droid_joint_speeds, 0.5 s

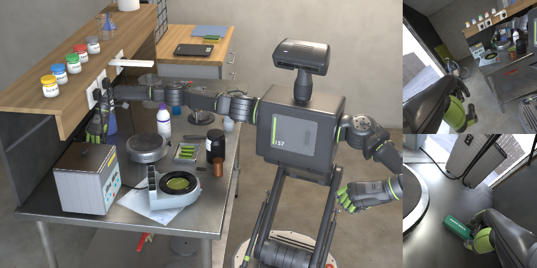R joints 113 101 -105 36 115 -77 -75, 210 -794 837, -2 -5 -100, 100 9 -2, 6, tips 11 34 125, 24 71 127, 5 38 93, -15 69 123, -21 38 54. L joints 64 55 -25 93 118 -97 -24, 421 249 1031, -14 -31 -94, -33 91 -25, 7, tips 18 -31 106, 18 -63 108, 6 -43 74, -10 -40 66, -22 -39 59. Torso joints 298. Base. Camera 1457 321 1873, -76 -39 -52, -44 90 -2

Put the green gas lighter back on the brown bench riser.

[0.00, 0.01, 0.00, 0.03, 0.00, 0.01, 0.02, 1.00, 0.000, 0.000, 0.000, 0.000, 0.000, 0.000, 0.000, 0.000, 0.000, 0.000, 0.000, 0.000, 0.000, 0.000, 0.000, 0.00, 0.00, 0.00, 0.00, 0.00, 0.00, 0.00, 0.92, 0.000, 0.000, 0.000, 0.000, 0.000, 0.000, 0.000, 0.000, 0.000, 0.000, 0.000, 0.000, 0.000, 0.000, 0.000, 0.000, 0.000, 0.000, 0.000]
